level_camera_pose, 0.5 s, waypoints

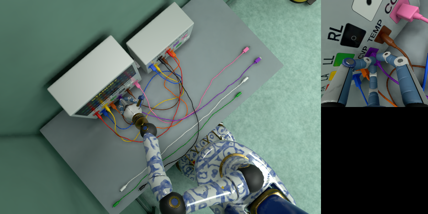R -192 1213 124, -55 58 60, 40 81 -43, 7, tips 0 -5 141, 13 5 145, -15 4 145. Base. Camera 1274, 0 100 8, 100 0 0
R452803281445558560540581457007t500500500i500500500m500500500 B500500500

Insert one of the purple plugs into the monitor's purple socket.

R451803282448558562540581457000t500505497i479491488m521492488
